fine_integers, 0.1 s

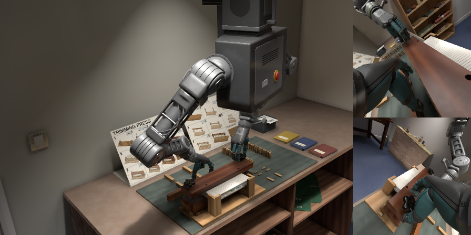R 95 -116 168, 1 2 -100, 2 100 2, 60, tips 15 9 124, 24 85 125, 6 85 125, -10 40 62. L 205 54 107, -1 0 -100, 32 95 0, 87, tips 15 4 124, 23 -97 126, 6 -98 125, -10 -40 66. Base. Camera -661 1316 1059, 57 -72 -39, -80 -60 -6
9518,-11566,16843,304,31314,290,6022,1505,948,12403,2419,8468,12530,625,8472,12518,-1027,4033,6226,20529,5356,10652,-5056,-30953,4,8656,1536,395,12405,2343,-9738,12552,618,-9783,12490,-1000,-4030,6631,0,0,0

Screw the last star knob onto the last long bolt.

9530,-11575,16877,303,31312,299,5809,1500,1039,12403,2381,8421,12532,650,8420,12523,-1025,3985,6620,20528,5385,10638,-5056,-30953,4,8643,1531,429,12395,2347,-9735,12554,622,-9767,12490,-1000,-4034,6654,6,9,-1
